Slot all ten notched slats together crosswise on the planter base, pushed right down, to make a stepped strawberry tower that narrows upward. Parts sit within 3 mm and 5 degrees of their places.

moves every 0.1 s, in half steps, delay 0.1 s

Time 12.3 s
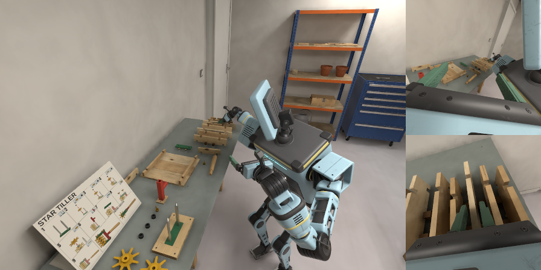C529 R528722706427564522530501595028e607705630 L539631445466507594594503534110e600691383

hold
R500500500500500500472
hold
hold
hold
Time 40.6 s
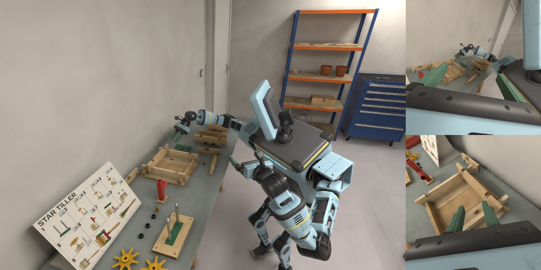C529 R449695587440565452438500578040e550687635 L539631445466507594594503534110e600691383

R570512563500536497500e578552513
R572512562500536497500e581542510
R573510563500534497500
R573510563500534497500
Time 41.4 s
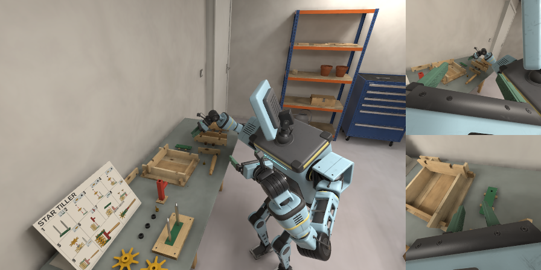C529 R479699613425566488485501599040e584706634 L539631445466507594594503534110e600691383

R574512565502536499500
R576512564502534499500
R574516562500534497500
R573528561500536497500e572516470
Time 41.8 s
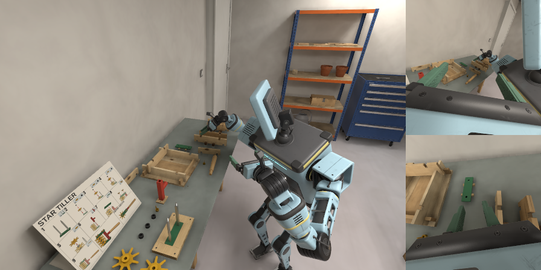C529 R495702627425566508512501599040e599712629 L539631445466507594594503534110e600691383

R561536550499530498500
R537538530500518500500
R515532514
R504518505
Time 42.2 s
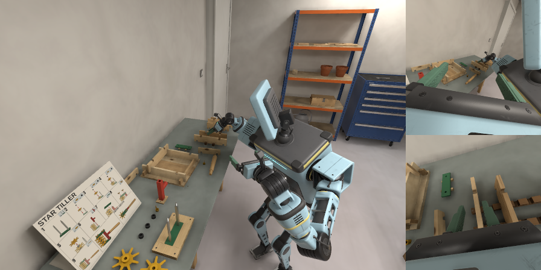C529 R506710635428566522530501595040e610716623 L539631445466507594594503534110e600691383

R501504502
hold
hold
R500512500499502498500
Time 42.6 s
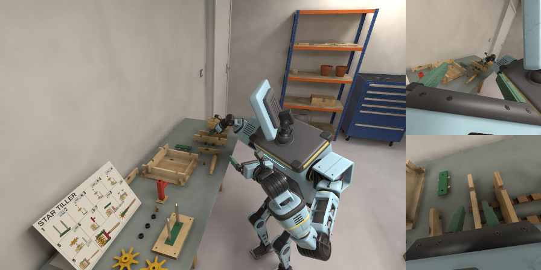C529 R506711636428566522530501595040e610716622 L539631445466507594594503534110e600691383

R500526500
R501538502500500497500
R501544502
R502540499
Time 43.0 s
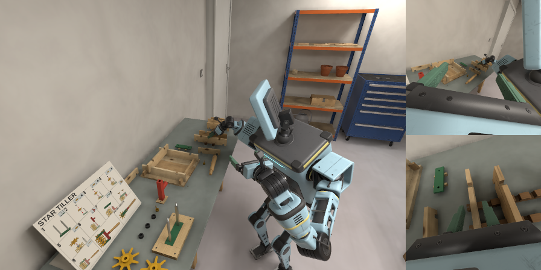C529 R507719636430568522530500595040e612719619 L539631445466507594594503534110e600691383

R502528499
R500514500
R500504500
hold
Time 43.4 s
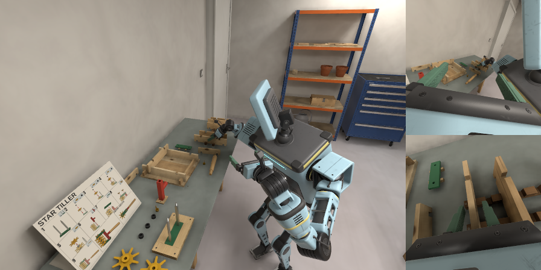C529 R507722636430568522530500595040e613720617 L539631445466507594594503534110e600691383

R500500500500500500460
hold
hold
hold
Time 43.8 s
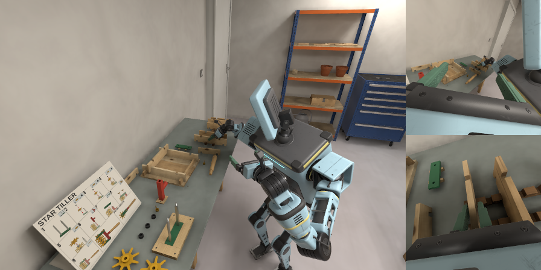C529 R507722636430568522530500595013e613720617 L539631445466507594594503534110e600691383

hold
hold
R500496500
R500480500
R498458497
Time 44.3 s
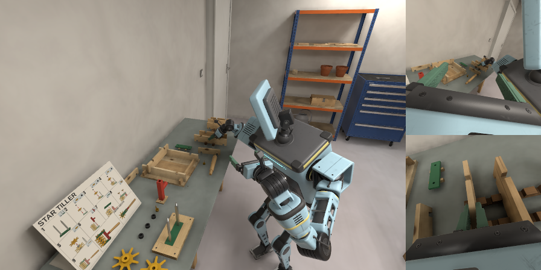C529 R507721636430568522530501595013e613720618 L539631445466507594594503534110e600691383

R490434483500492500500
R481418464500484500500
R472436444500474500500
R463462428500466500500
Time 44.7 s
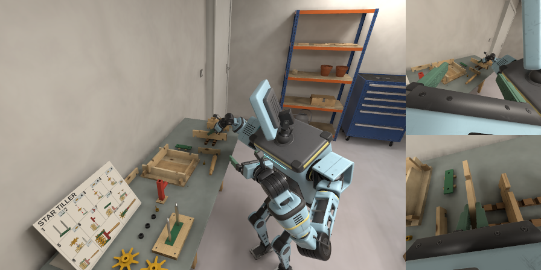C529 R503706628428568514519500598013e605713627 L539631445466507594594503534110e600691383

R458480422498462501500
R458488422498462501500
R458490422501462502500
R461490422501462502500
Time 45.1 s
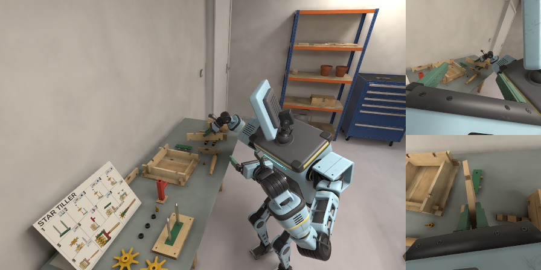C529 R494703611427567493490500600013e595710631 L539631445466507594594503534110e600691383

R463490421500462500500
R464492422500462500500
R462492424500462500500
R462490424498464501500
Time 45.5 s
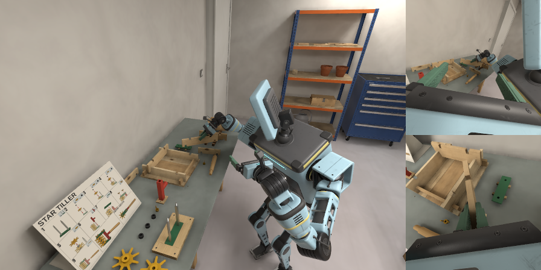C529 R485701594432567472462500592013e582705635 L539631445466507594594503534110e600691383

R464490422498464501500
R464490422500462500500
R465490424500462500500
R467490423500464500500
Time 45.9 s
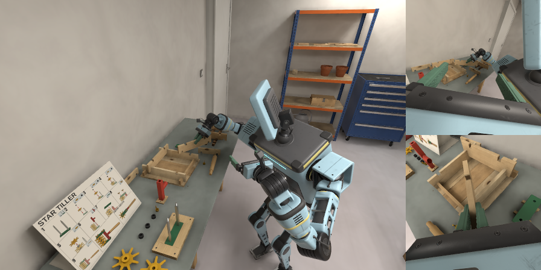C529 R477699577443567453437500578013e567699636 L539631445466507594594503534110e600691383

R467490423498464501500
R466490426498462501500
R466490426500462500500
R466494426500464500500
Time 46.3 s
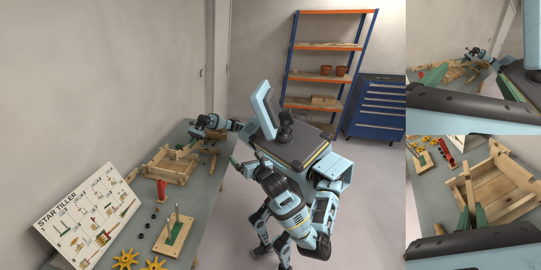C529 R470697560458567439418501557013e551688635 L539631445466507594594503534110e600691383

R466502426498464501500
R470512431498464501500
R478524452500474500500
R489532474500488500500
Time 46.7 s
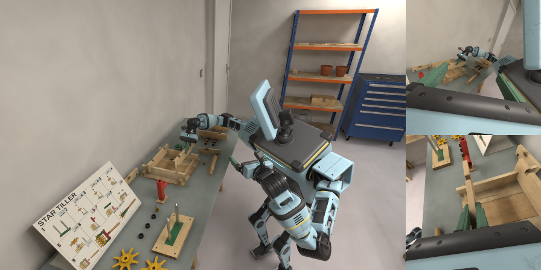C529 R463700545476567430406501534013e537675630 L539631445466507594594503534110e600691383

R496524491498496501500
hold
hold
hold
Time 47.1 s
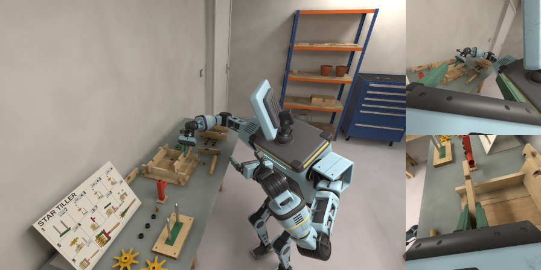C529 R463702545476566429405500533013e537675630 L539631445466507594594503534110e600691383

R503506500502498499500
R504514502
R501520502
R501524502
R500526500
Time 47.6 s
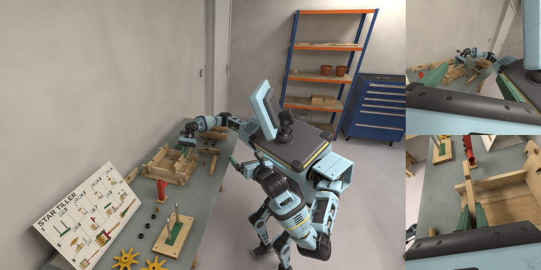C529 R463706545477567429405501532013e537675630 L539631445466507594594503534110e600691383

R500526500
R500526500
R501524502
R501520502
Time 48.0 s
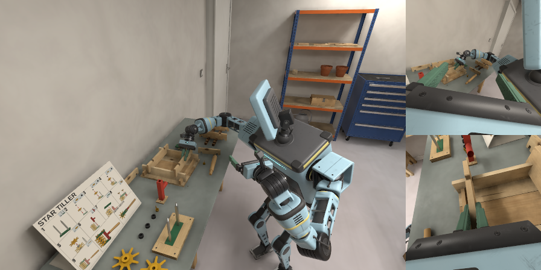C529 R463711545477567429405501532013e537676630 L539631445466507594594503534110e600691383

R500514500
hold
hold
hold
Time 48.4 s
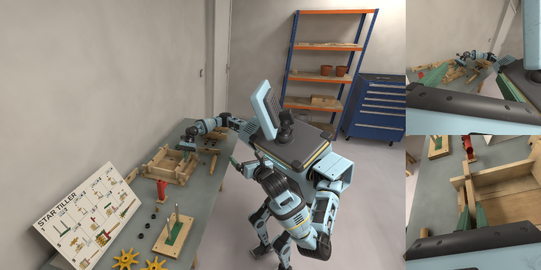C529 R463713545477567429405501532013e537676630 L539631445466507594594503534110e600691383

R500506500499500498522
hold
hold
R500500500
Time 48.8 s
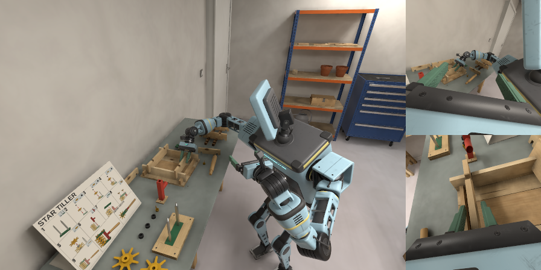C529 R463714545477567429405502532035e537676630 L539631445466507594594503534110e600691383

R500488500
R500468500
R500442500
R500418500
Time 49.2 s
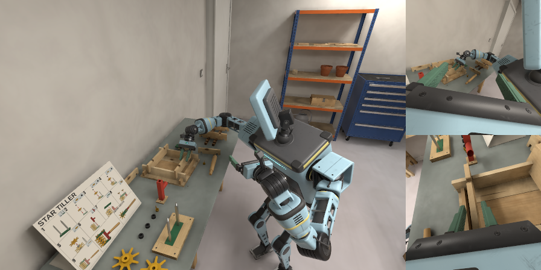C529 R463707545477567429405501532035e537675630 L539631445466507594594503534110e600691383

R499420523496502501493
R498448566487508502500e538536519
R497472596481514504500e555564522
R500480606481516504500e560566518
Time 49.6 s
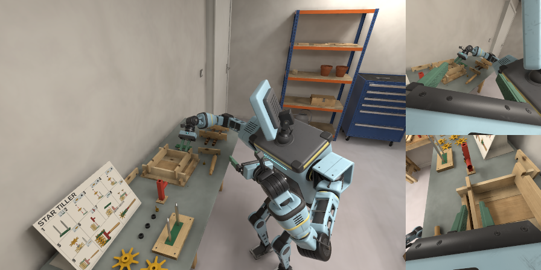C529 R463694560470558424408503539028e544683633 L539631445466507594594503534110e600691383

R503478604481516504500
R506480604484516504500
R509480605486516505500
R510482606490518503500
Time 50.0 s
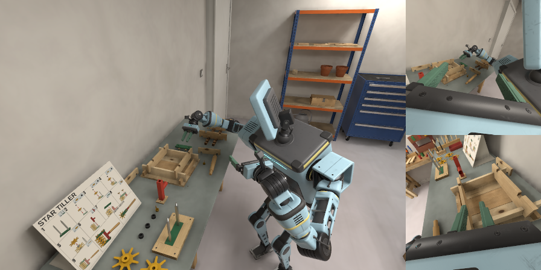C529 R464690580460549422412505548028e555695635 L539631445466507594594503534110e601691383

R512484605491518501500
R516486604492518503500
R519486605494520502500
R522488605494522502500e534510505
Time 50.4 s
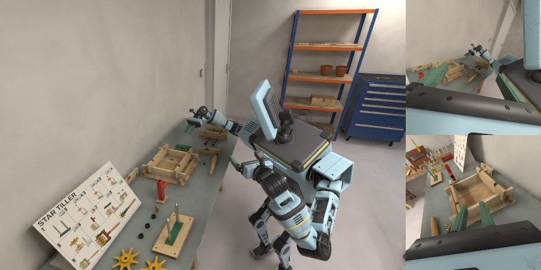C529 R468687604448543426420507560028e562700635 L539631445466507594594503534110e601691383

R525490603496522501500
R528490603497522500500
R528490603500522500500
R530494604500522500500
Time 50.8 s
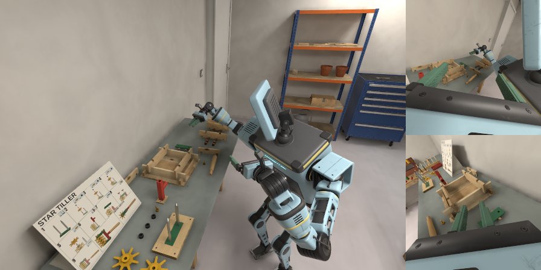C529 R475684630435541436433508574028e569701636 L539631445466507594594503534110e600691383

R532496603500524500500
R535500603500524497500
R539502602502524496500
R540502600504526495500
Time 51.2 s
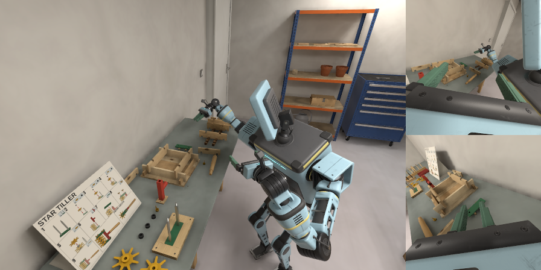C529 R482684650426542447446509583028e573700637 L539631445466507594594503534110e600691383

R542504600504526495500
R545508600504526495500
R549512598504528495500
R552514596504530492500
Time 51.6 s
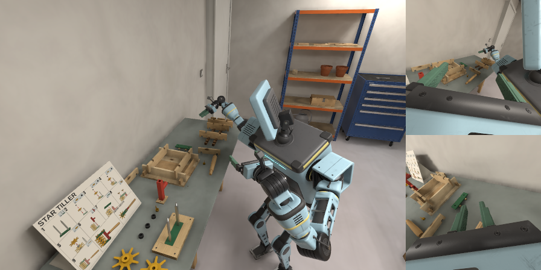C529 R492686672419547464464508593028e579696639 L539631445466507594594503534110e600691383

R553518595506530491500
R557522592506530491500
R561526592504532492500
R563530588505532489500e526490501
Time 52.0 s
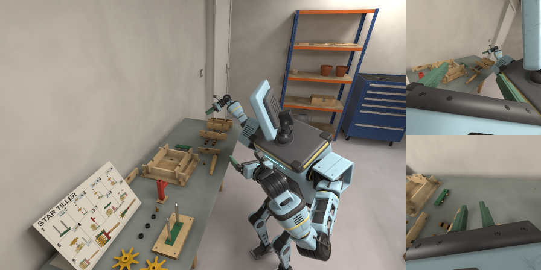C529 R505691693416553485487507599028e585692640 L539631445466507594594503534110e600691383

R567538582505532489500e528498497
R569544576505534489500e535502497
R574552568505536489500e539516492
R575558559505536489500
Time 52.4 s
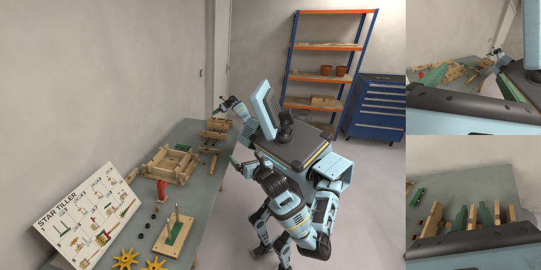C529 R521700709420560508513504599028e592693639 L539631445466507594594503534110e600691383

R566556544503530490500
R548544525503522493500
R525528511502512496500
R511512505
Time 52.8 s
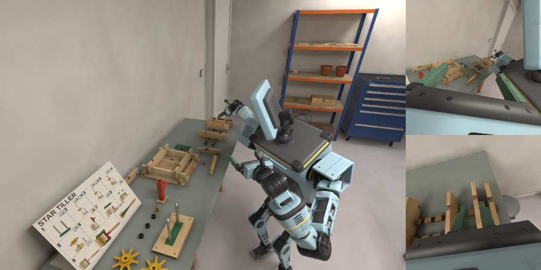C529 R531710716426564522530501596028e599698636 L539631445466507594594503534110e600691383

hold
R500500500
hold
R500506500
R500518500500502500500
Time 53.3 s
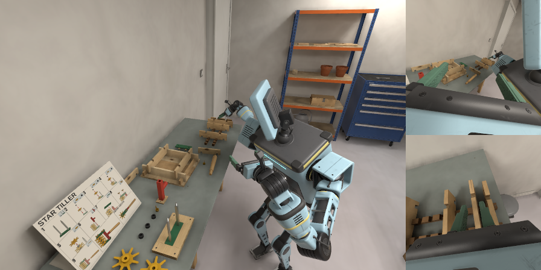C529 R532711716426564522530501595028e599698636 L539631445466507594594503534110e600691383

R500532500
R500542500
R500542500
R500534500e493520493
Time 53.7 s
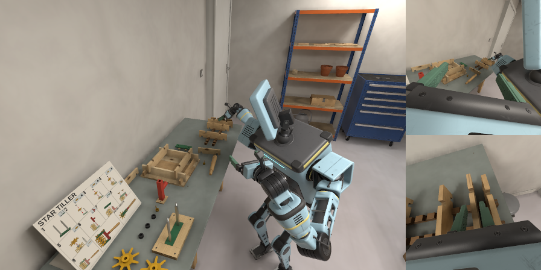C529 R532719716427564523531501595028e600702634 L539631445466507594594503534110e600691383

R500522500
hold
R502502499
R502500499500500500472
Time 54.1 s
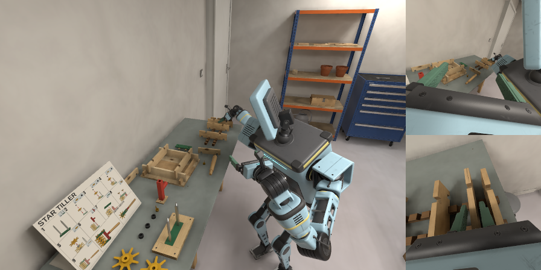C529 R532722716427564523531501595026e599704634 L539631445466507594594503534110e600691383

R500500500
hold
hold
R500496500
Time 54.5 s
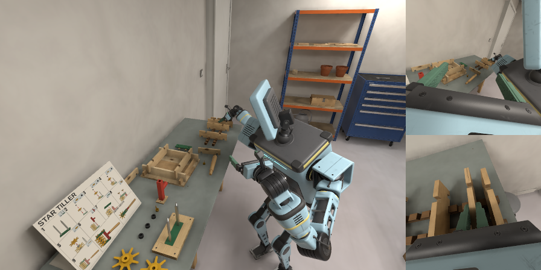C529 R532722716426564523530501595012e599704634 L539631445466507594594503534110e601691383

R500480500
R498458497
R492430486
R486410473e510476507
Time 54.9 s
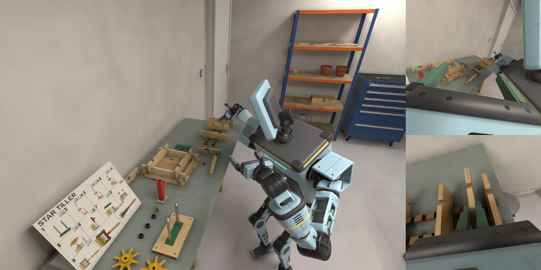C529 R531713715427564523531501595012e600700635 L539631445466507594594503534110e600691383

R471420449
R459438429
R452456416
R450466410e512516489
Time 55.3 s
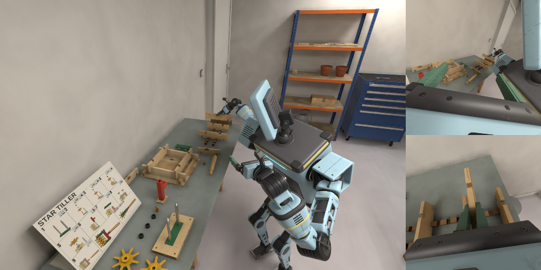C529 R522698698427564524531500595012e604699634 L539631445466507594594503534110e600691383

R449472409e503514493
R449478409e499510496
R449480409e494506499
R448480407500500500500e490502503
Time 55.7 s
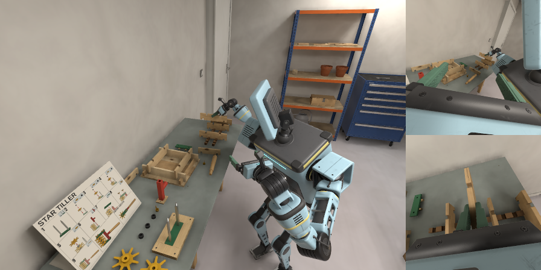C529 R510692678427564524531500595012e604702633 L539631445466507594594503534110e600691383

R448480407e482500506
R448482407
R448484407
R446484408
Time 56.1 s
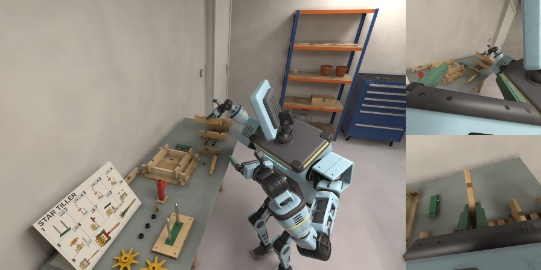C529 R500689660427564524532500595012e599701635 L539631445466507594594503534110e600691383

R446484408
R448486407
R449488406
R449490406
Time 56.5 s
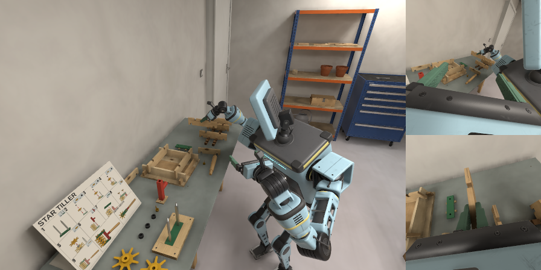C529 R487685637427564524532500595012e589696638 L539631445466507594594503534110e600691383

R448490407
R448490407
R447492405
R447494405498500501500
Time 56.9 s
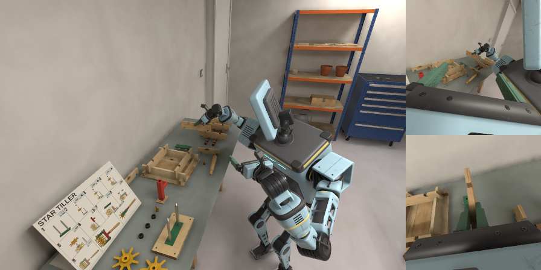C529 R477684619427564524532500595012e572689640 L539631445466507594594503534110e600691383

R447496405
R449496406500500500500
R449496406
R448498404
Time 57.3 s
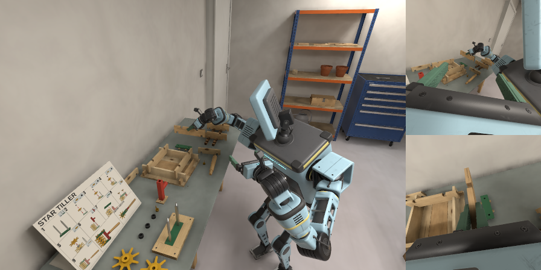C529 R465683598427564525532500595012e552679637 L539631445466507594594503534110e600691383

R447500405
R448502407
R449502406
R449502406
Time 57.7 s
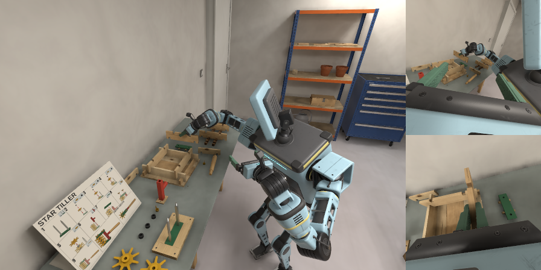C529 R452683575427564525533500595012e532667627 L539631445466507594594503534110e600691383

R449504406e422462433
R449506406
R449510406
R449512406
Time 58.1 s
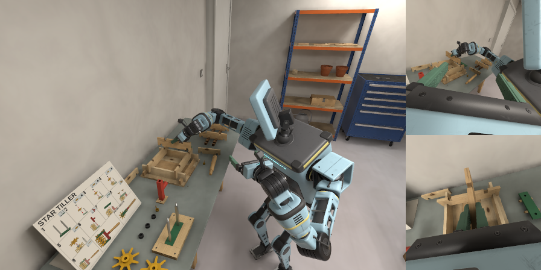C529 R441685555427564525533500595012e516660611 L539631445466507594594503534110e600691383

R452522409500500500500
R455532417e453494418
R468538442e468508442
R482536468
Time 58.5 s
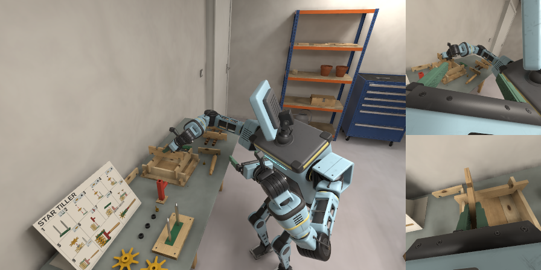C529 R433691540428564526533499594012e506658594 L539631445466507594594502534110e600691383

R493520490
hold
hold
hold
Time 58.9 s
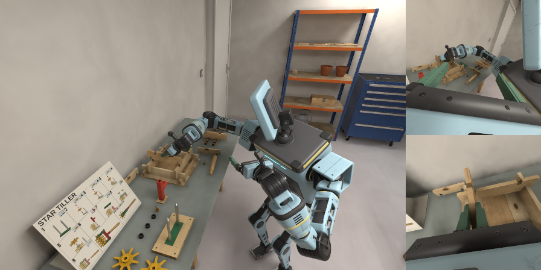C529 R432694538427564526533500594012e505659593 L539631445466507594594503534110e600691383

R503504500
R506512501
R504520502
R501524502
R500526500
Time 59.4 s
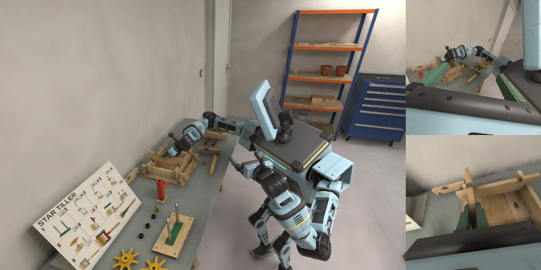C529 R432697539427564526533499594012e505660593 L539631445466507594594503534110e600691383

R500526500
R502526499
R500526500
R500520500
